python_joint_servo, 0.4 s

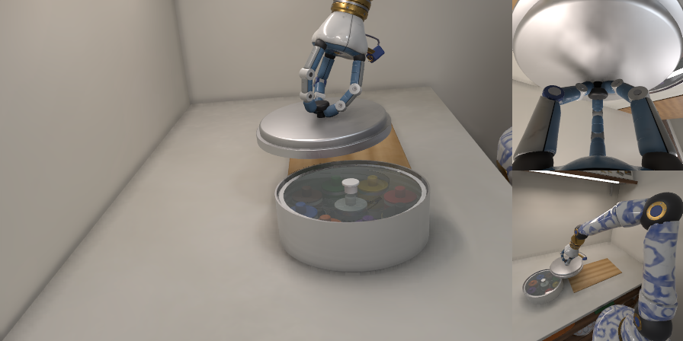R joints 23 19 41 107 0 33 -89, 555 164 148, 35 31 -88, -26 94 23, 16, tips 0 -15 144, 13 8 145, -16 9 146. Torso joints 459. Base. Camera 547 1025 388, 13 -92 -37, -99 -10 -10
arm.servo_j([0.394, 0.339, 0.721, 1.868, 0.000, 0.577, -1.545])
arm.gripper.move(0.016)
arm.move_thumb(0.000, -0.015, 0.144)
arm.move_index(0.013, 0.008, 0.145)
arm.move_middle(-0.016, 0.009, 0.146)
torso.move(0.459)
base.move(0.000, 0.000, 0.000)

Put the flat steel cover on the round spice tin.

arm.servo_j([0.390, 0.336, 0.733, 1.875, 0.009, 0.575, -1.548])
arm.gripper.move(0.015)
arm.move_thumb(0.000, 0.007, 0.132)
arm.move_index(-0.018, -0.007, 0.121)
arm.move_middle(0.017, -0.011, 0.121)
